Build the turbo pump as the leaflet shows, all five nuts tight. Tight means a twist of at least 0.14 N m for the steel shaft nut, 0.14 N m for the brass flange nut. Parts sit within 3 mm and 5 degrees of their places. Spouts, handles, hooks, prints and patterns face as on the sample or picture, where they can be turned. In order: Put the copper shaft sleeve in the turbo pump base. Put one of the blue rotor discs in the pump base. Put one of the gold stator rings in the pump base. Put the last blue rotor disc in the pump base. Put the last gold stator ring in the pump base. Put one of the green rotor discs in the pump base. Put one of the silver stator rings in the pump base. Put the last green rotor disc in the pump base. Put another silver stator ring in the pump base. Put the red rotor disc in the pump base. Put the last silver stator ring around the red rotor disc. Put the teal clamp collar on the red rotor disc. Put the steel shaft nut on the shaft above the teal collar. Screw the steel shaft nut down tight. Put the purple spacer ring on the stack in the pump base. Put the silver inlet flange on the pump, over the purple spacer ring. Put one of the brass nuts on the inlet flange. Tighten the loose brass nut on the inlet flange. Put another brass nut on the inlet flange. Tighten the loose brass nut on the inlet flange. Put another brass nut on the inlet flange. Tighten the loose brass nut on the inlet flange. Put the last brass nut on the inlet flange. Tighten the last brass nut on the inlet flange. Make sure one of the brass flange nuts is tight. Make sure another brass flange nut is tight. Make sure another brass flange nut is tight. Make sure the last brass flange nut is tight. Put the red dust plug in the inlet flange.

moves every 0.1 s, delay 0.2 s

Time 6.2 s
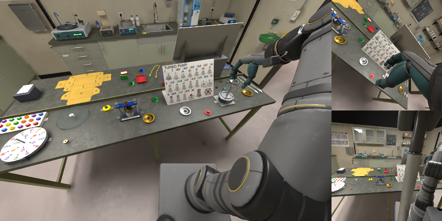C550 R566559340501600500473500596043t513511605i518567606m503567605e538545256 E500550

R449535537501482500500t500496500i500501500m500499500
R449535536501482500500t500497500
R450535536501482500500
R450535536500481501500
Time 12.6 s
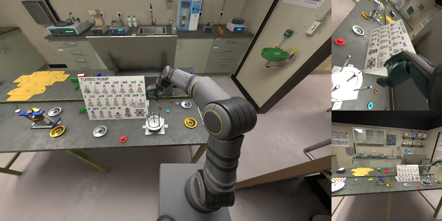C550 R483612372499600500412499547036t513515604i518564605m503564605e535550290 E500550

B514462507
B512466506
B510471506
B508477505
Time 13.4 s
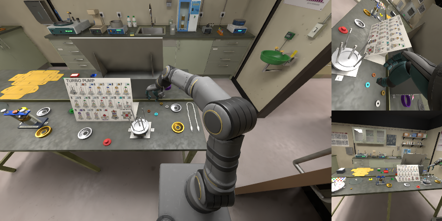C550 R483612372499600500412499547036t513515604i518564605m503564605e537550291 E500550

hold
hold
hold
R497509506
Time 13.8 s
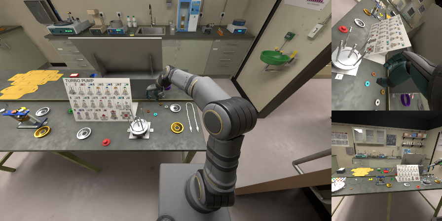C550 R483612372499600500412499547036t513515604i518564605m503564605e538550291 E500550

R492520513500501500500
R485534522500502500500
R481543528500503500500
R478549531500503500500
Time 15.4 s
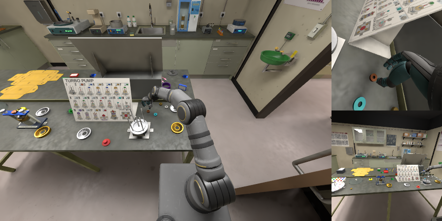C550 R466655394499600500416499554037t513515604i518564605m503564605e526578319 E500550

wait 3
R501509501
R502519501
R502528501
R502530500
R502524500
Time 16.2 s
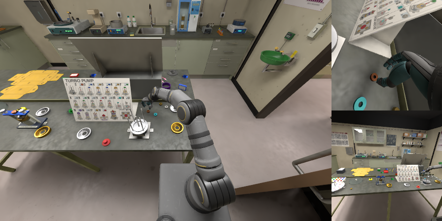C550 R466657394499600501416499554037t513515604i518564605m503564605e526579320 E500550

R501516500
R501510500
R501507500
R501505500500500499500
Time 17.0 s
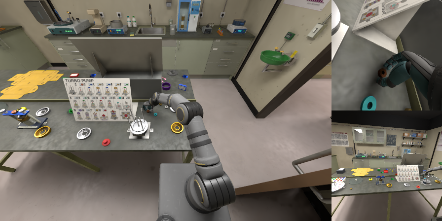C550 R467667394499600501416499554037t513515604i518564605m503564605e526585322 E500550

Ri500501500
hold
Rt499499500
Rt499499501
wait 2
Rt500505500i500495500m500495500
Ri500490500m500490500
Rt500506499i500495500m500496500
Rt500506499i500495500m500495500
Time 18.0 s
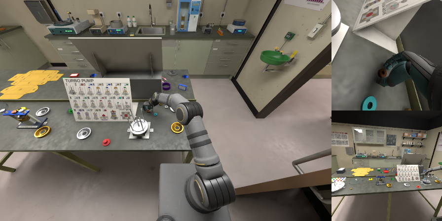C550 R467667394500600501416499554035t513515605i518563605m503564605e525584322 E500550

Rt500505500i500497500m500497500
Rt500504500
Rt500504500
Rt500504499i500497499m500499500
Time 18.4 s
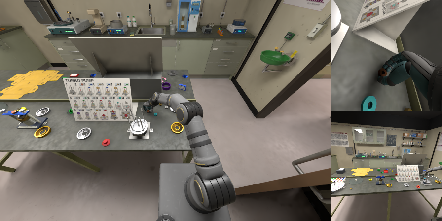C550 R467667394500600501416499554023t513520604i518556605m503556605e526584322 E500550

Rt500506499i500496499m500498500
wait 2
Rt500505499i500496500
Rm500499500
Rt501506499i500496499
hold
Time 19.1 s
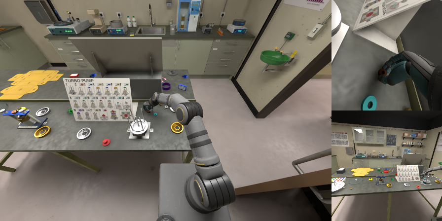C550 R467667394500600501416499554018t513522604i518553605m504553605e525584322 E500550

Rt501504499i500497499
R501499500t501503500i499498500
R501488500t501502500
R501474499
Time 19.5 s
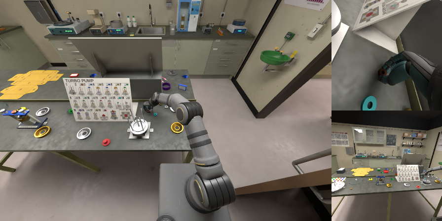C550 R467667394500600501416499554018t512523604i518553605m504552605e526584322 E500550

R499455495i500498499
R498442489m500501500
R496436482t500502499
R495435477
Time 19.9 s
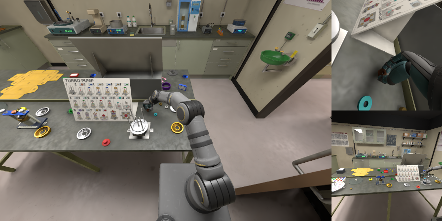C550 R467661394500600501416499554018t513522605i517554606m504552605e526581320 E500550

R494436474
R494436472t500503500m500499500
R495436472t500506499i500496499
R494437471500502501500i500495499
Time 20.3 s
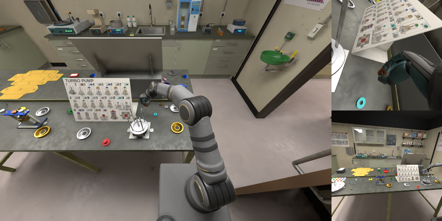C550 R465640387499600501416499554019t513522604i518554605m504553605e527567311 E500550

R493444469500508501500m500499500
R492454467500516500500t501503499i500496499
R492468464499527500500i500497499
R491479462499537500500t501502500
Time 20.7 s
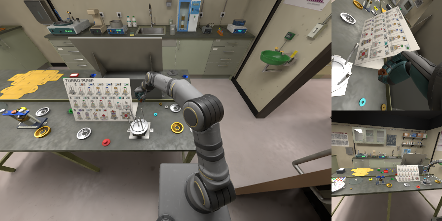C550 R463619378499600501417498556017t512523604i518553606m504552605e528557300 E500550

R491487461499544500500
R491489461500547500500i499498500m500501500
R491492463501547500500
R492495466501544500500t500502500
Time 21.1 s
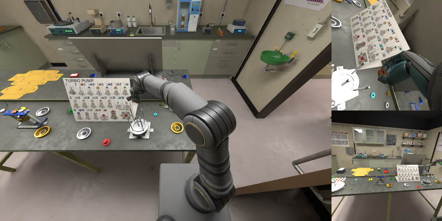C550 R460611365500600500442500582018t513522605i518553605m504552605e526550285 E500550

R494505475501534500500i500498499
R497513484501522500500
R500514493501511500500
hold
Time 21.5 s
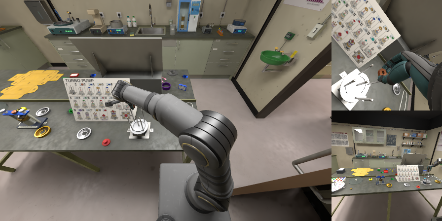C550 R457609354500600501488499599019t513522605i517554606m504553605e522549278 E500550

R501503500
hold
hold
hold
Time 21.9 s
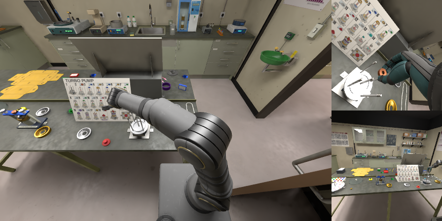C550 R456613352500600502498498600019t513522605i518554605m504553605e520549277 E500550

hold
R502506500
R502512500
R503518500
R503519500
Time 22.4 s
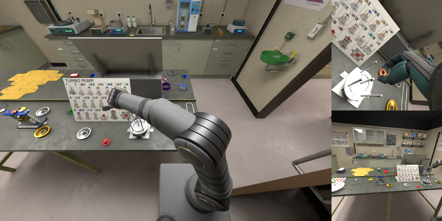C550 R456614352500600502497498600019t513522605i518554605m504553605e520549277 E500550

R504519500
R504519500
R503517500
R503516501
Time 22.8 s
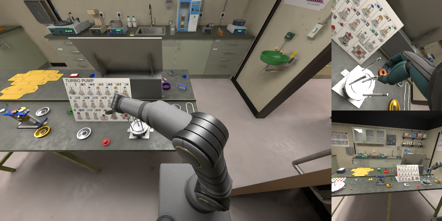C550 R457620352500600502498498600019t513522605i518554605m504553605e519550278 E500550

R502514501
R502514501
R501514500
R501517500
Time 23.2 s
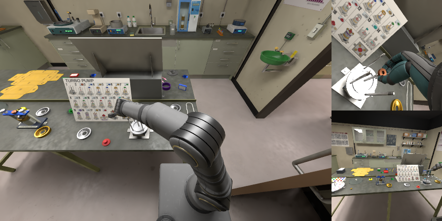C550 R458626352500600502497498600019t513522605i518554605m504553605e518550278 E500550

R501523500
R501530500
R501534501
R501535500
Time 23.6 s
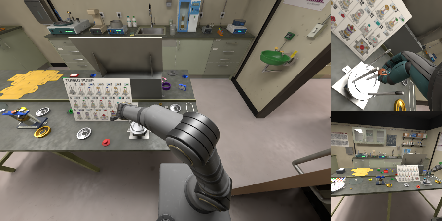C550 R458632352500600502498498600019t513522605i518554605m504553605e516551279 E500550

R501530501
R501522500
R501512500
R501505500
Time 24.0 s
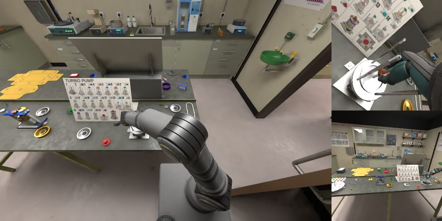C550 R458643352500600502498498600019t512522605i518554605m504553605e511554281 E500550

hold
hold
R502500501499500501500
hold
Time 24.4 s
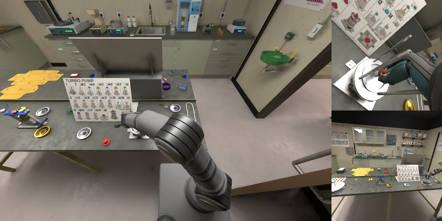C550 R458645352501600502498498600019t512522605i518554605m504553605e510555281 E500550

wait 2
Rt500501500i500499500
Rt500499500i500499500
Ri500501500m500501500
Rt500498500i500502500m500502500
Rt500497500i500503500m500503500
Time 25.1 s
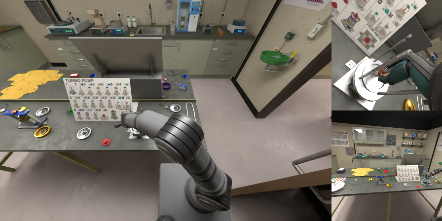C550 R458645351501600502498498600019t512522605i518554606m504553605e510555281 E500550

Rt500496500i500505500m500506500
Rt501494500i500508500m500509500
hold
hold
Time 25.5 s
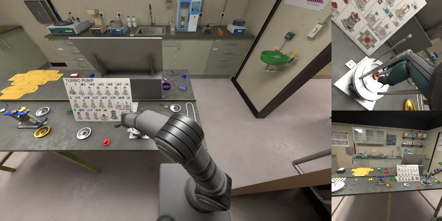C550 R458645351501600502498498600025t512519605i518557606m503556605e510555281 E500550

hold
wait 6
R502493502
R502480502500500501500
R502463502
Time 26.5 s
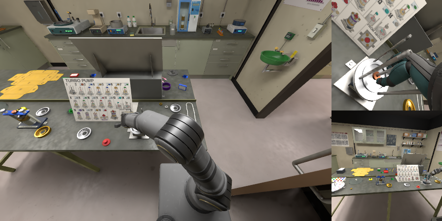C550 R458645351501600502498498600037t513514605i518564606m503564605e510555281 E500550

R501447500
R500437500
R501431500501500500500
R493437503501496500500
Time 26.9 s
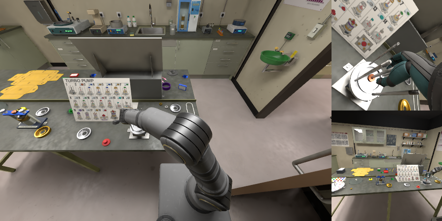C550 R458636352500600502498498600037t513514605i518564606m503564605e514552280 E500550

R482448508501491500500
R468467513500485500500
R457484517501480500500
R452496519501478501500
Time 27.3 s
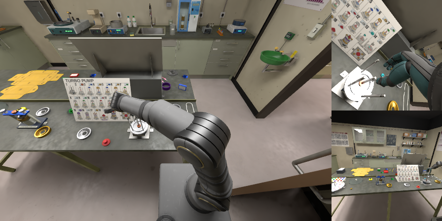C550 R456615353500600503495497600037t513514605i518564606m503564605e520549278 E500550

R450501521501477501500
R454503519501479501500
R462503516501482501500
R474502511501487502500
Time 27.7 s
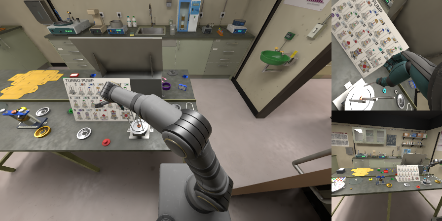C550 R441611358499600504472496596037t513514605i518564606m503564605e513554284 E500550

R486500506
R495500503500497501500
hold
hold
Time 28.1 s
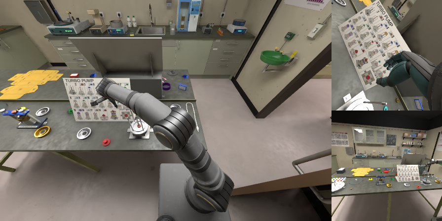C550 R430612362498600504456495590037t513514605i518564606m503564605e508560290 E500550

hold
hold
B500502500
B500507500
B500513500
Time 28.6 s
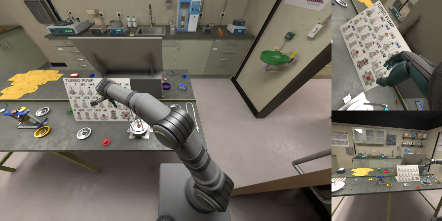C550 R429612362497600504455495589037t513514605i518564606m503564605e508561291 E500550

B499518500
B499523500
B499528500
B499533500
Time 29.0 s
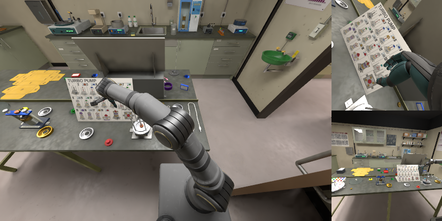C550 R429612362497600504455495589037t513514605i518564606m503564605e508561291 E500550

B498538500
B498542499
B498547499
B498551500
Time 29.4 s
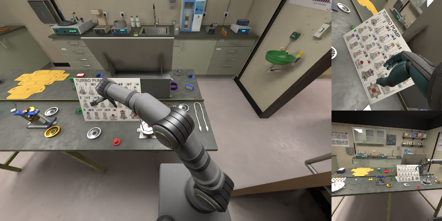C550 R429612362497600504455495589037t513514605i518564606m503564605e509561291 E500550

B498555500
B498559500
B498563499
B498566499
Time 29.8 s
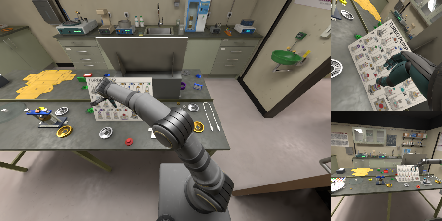C550 R429612362497600504455495589037t513514605i518564606m503564605e510561291 E500550

B497569499
B497572500
B497574500
B497576500
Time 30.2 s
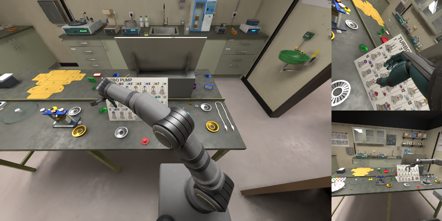C550 R429612362497600504455495589037t513514605i518564606m503564605e511561291 E500550

B497578499
B497579499
B497580499
B497581500
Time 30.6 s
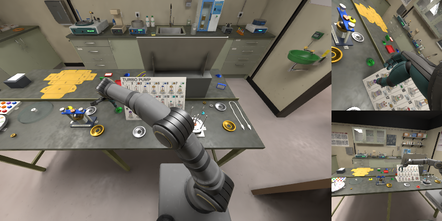C550 R429612362497600504455495589037t513514605i518564606m503564605e511561291 E500550

B497582500
B497581500
B497581499
B497580499
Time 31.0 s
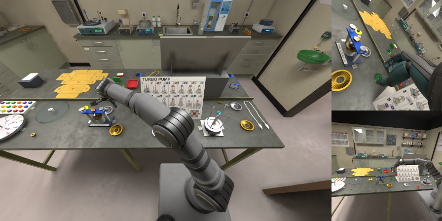C550 R429612362497600504455495589037t513514605i518564606m503564605e512561291 E500550

B497579499
B497578500
B497576500
B497574500
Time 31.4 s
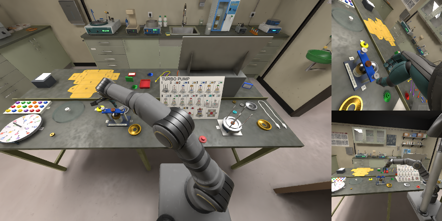C550 R430612362497600504455495589037t513514605i518564606m503564605e512561291 E500550

B498571499
B498569499
B498566499
B497562500
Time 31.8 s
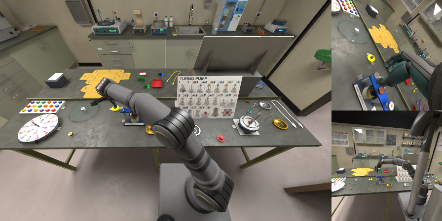C550 R430612362497600504455495589037t513514605i518564606m503564605e511561291 E500550

B497558500
B498555500
B498551499
B498547500
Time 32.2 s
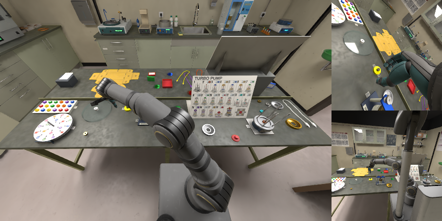C550 R430612362497600504455495589037t513514605i518564606m503564605e511561291 E500550

B498542500
B499537500
B499532499
R502499501 B499527500
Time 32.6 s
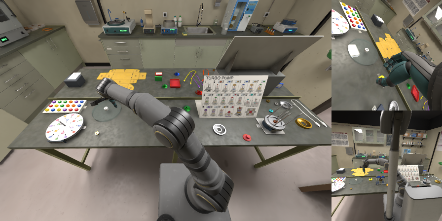C550 R430612362497600504455495589037t513514605i518564606m503564605e510561291 E500550

B499522500
B500517500
B500512500
B500507500
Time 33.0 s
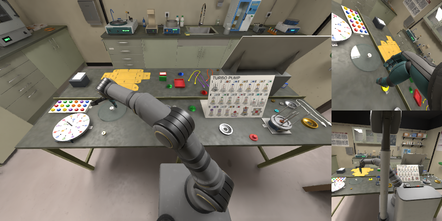C550 R430612362497600504455495589037t513514605i518564606m503564605e509561291 E500550

B499503500
B500504500
B500509500
B500515500
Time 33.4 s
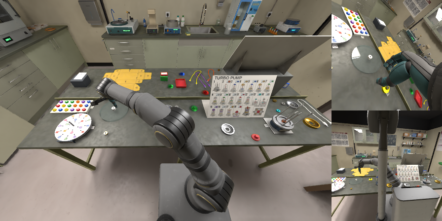C550 R430612362497600504455495589037t513514605i518564606m503564605e508561291 E500550

B499520500
B499525500
B499530499
B499535499
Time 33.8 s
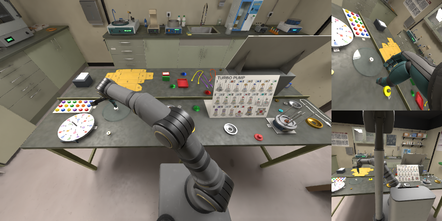C550 R429612362497600504455495589037t513514605i518564606m503564605e509561291 E500550

B498540500
B498544500
B498548500
B498552499
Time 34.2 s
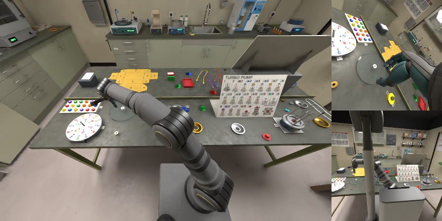C550 R429612362497600504455495589037t513514605i518564606m503564605e509561291 E500550

B498557500
B498560500
B498564500
B497567499
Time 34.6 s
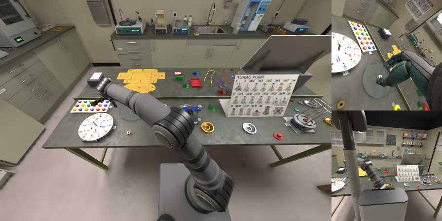C550 R429612362497600504455495589037t513514605i518564606m503564605e510561291 E500550

B497570499
B497572499
B498574500
B497576500
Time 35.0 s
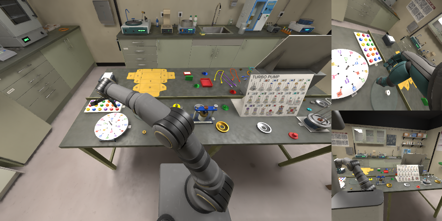C550 R429612362497600504455495589037t513514605i518564606m503564605e511561291 E500550

B497578499
B497580499
B497581499
B497581500
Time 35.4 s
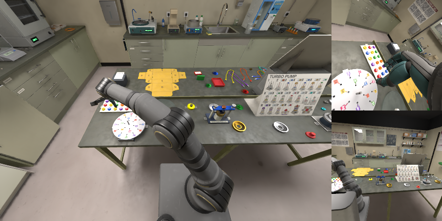C550 R429612362497600504455495589037t513514605i518564606m503564605e511561291 E500550

B497581499
B497581500
B497581499
B497580500
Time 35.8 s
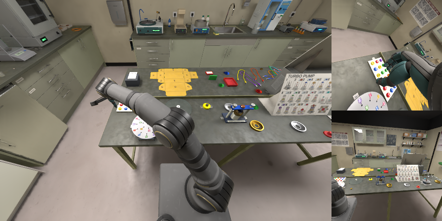C550 R430612362497600504455495589037t513514605i518564606m503564605e512561291 E500550

B497579499
B497578499
B497576499
B498574500
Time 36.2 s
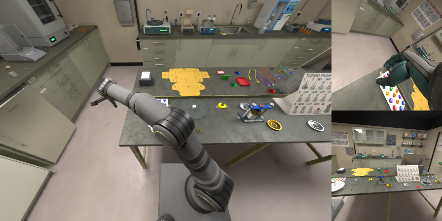C550 R430612362497600504455495589037t513514605i518564606m503564605e512561291 E500550

B498572500
B498569500
B497566499
B497563499
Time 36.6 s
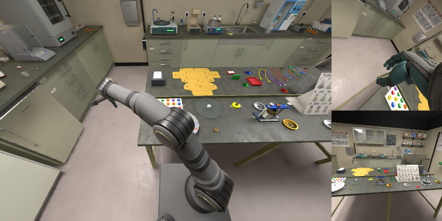C550 R430612362497600504455495589037t513514605i518564606m503564605e511561291 E500550

B497560499
B498556500
B498551500
B499547500
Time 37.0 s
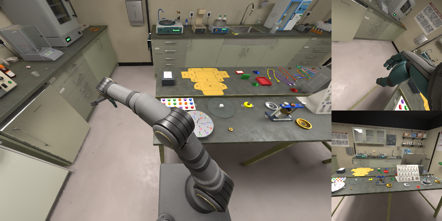C550 R430612362497600504455495589037t513514605i518564606m503564605e511561291 E500550

B499543500
B499539500
B498534500
B499529499
